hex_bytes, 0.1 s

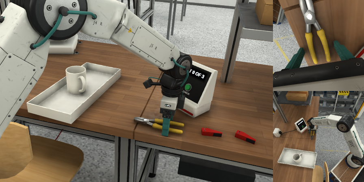R 131 537 773, 0 100 0, 27 0 96, 86. Camera 551, 2 47 88, 100 -5 0

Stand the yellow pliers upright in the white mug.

7FF800800801809801960
